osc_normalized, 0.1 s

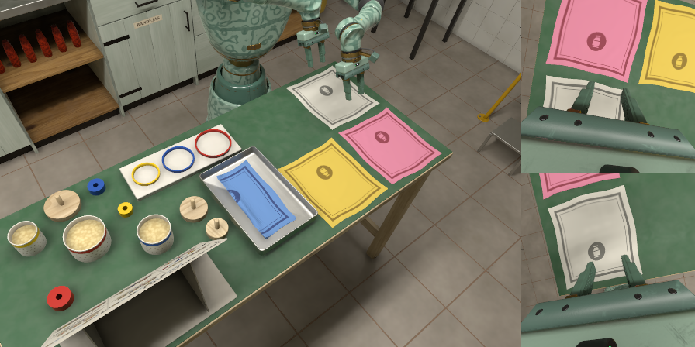R 442 137 971, 41 11 -91, 26 -97 0, 48. L 642 188 971, 41 10 -90, 25 -97 0, 48. Base. Camera 1508 -542 1905, -55 25 -80, 36 93 5

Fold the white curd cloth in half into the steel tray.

[0.000, 0.000, 0.000, 0.000, 0.000, 0.000, 0.13, 0.000, 0.000, 0.000, 0.000, 0.000, 0.000, 0.13, -0.036, 0.046, 0.000]
